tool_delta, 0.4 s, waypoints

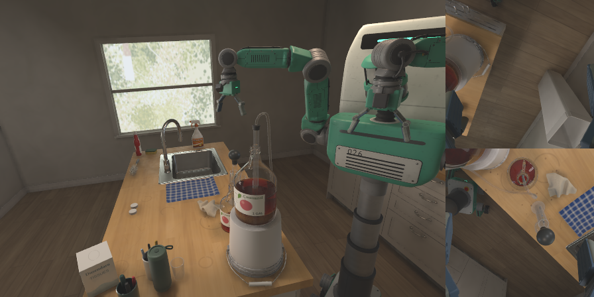R 22 235 1000, 0 100 0, -74 0 67, 116. L 423 239 650, 0 100 0, 74 0 -67, 116. Base. Camera 1709, -2 36 93, 100 5 0

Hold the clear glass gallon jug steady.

R501497499500500500500 L499503500500500500500 B490442561
